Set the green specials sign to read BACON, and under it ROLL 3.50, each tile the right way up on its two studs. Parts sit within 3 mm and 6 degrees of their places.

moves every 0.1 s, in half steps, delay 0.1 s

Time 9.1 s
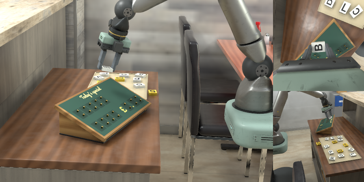C517 R474608655471595507589524537044e574522672

R479508386499552506500
R480510388502552508500
R480514390504552511500
R480516390505550513500
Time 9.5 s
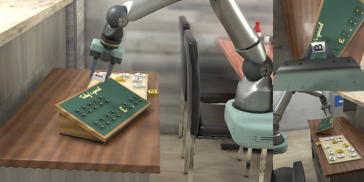C517 R469610630472594519596529499044e566529656

R478520388503548516500
R478526390501542516500
R478534400500530512500
R478538419500518508500
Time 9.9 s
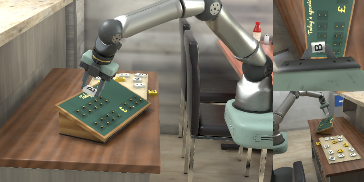C517 R464615605471591531587539469044e559545636

R482536451499508504500
R487530478
R491518496498500500500
R494510501
